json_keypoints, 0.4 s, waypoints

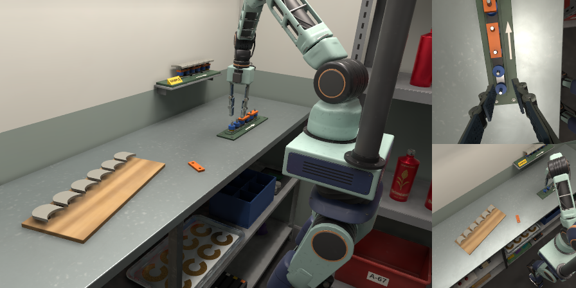R 472 -308 96, 0 0 -100, -99 -16 0, 36. Base. Camera -156 963 531, 46 -80 -38, -86 -51 6
{"arm": {"points": [471.3, -307.7, 215.7, 499.4, -303.0, 95.8, 444.1, -312.2, 95.6]}, "base": [0.0, 0.0, 0.000]}

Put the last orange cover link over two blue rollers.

{"arm": {"points": [452.4, -158.4, 214.6, 476.2, -142.3, 94.8, 429.3, -172.8, 94.5]}, "base": [0.0, -0.1, 0.000]}
